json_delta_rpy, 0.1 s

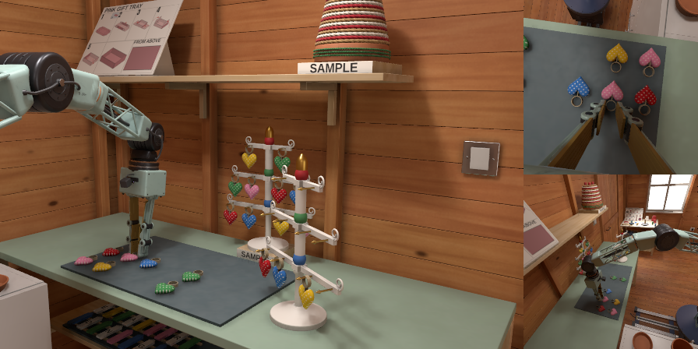R 996 372 38, -12 0 -99, 0 100 0, 26. Base. Camera 81 -736 510, 80 57 -17, 58 -81 1

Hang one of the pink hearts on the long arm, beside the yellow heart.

{"arm": {"position": {"x": 0.1, "y": -0.7, "z": 4.5}, "grip": 0.06}}
